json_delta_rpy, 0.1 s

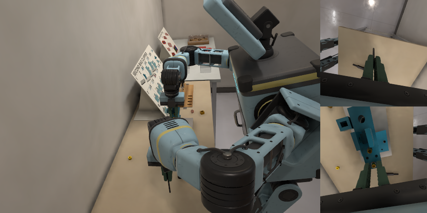R 384 -110 219, 1 0 -100, -100 0 -1, 16. L 367 270 220, 0 0 -100, 100 0 0, 5. Base. Camera 243 826 851, 18 -84 -52, -98 -15 -11

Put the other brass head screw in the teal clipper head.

{"right": {"position": {"x": -0.2, "y": -0.1, "z": 17.5}}, "left": {"grip": 0.00}}
